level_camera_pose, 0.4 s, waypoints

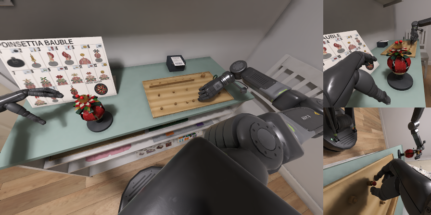R 270 467 436, -35 88 32, -67 0 -74, 8, tips 15 30 125, 15 63 126, 6 43 74, -10 41 66, -21 39 60. L -411 373 249, 66 74 8, -40 44 -80, 96, tips 15 12 123, 21 -106 124, 4 -106 125, -13 -107 122, -28 -104 102. Base. Head -43 49. Camera 1304, 6 80 59, 100 -7 0
R568617359465588532433500426008t500500500i500500500m500500500r500500500l500500500 L397593312566574508460544420096t500500500i500500500m500500500r500500500l500500500 B500500500 E500500

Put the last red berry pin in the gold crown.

R568617359465588532433500426000t500508500i501490500r500500499
